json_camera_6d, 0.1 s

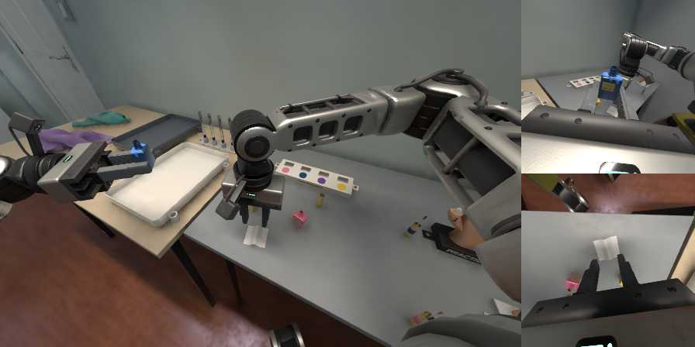R -12 103 392, 0 76 65, -98 -13 15, 34. L -213 -22 321, 97 -16 19, 24 63 -73, 30. Base. Head -16 41. Camera 407, 0 -76 -65
{"right": {"position": [-0.012, 0.103, 0.392], "rotation": [-0.201, 0.636, -0.745, -0.980, -0.133, 0.151], "gripper": 0.034}, "left": {"position": [-0.213, -0.022, 0.321], "rotation": [0.002, -0.758, -0.652, 0.243, 0.633, -0.735], "gripper": 0.030}, "base": [0.000, 0.000, 0.000], "head": [-0.278, 0.710]}

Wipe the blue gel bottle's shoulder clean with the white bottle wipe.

{"right": {"position": [-0.012, 0.103, 0.393], "rotation": [-0.200, 0.636, -0.745, -0.980, -0.132, 0.150], "gripper": 0.034}, "left": {"position": [-0.213, -0.022, 0.321], "rotation": [0.002, -0.758, -0.652, 0.243, 0.633, -0.735], "gripper": 0.020}, "base": [0.000, 0.000, 0.000], "head": [-0.277, 0.709]}
